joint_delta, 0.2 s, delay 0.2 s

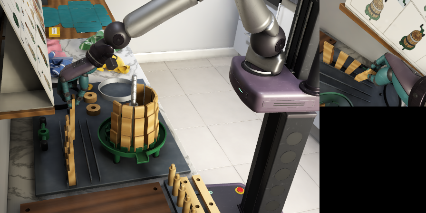R joints -28 44 -20 81 21 15 -7, 706 165 180, 10 1 -99, 99 11 10, 3, tips 16 36 124, 26 54 127, 5 54 125, -10 40 60, -20 38 54. Torso joints 752. Base. Camera 630 1134 791, -16 -83 -54, -99 14 7

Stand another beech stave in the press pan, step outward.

R267549180500473704858497t502528488i496487495m500487494r500500500l501500500
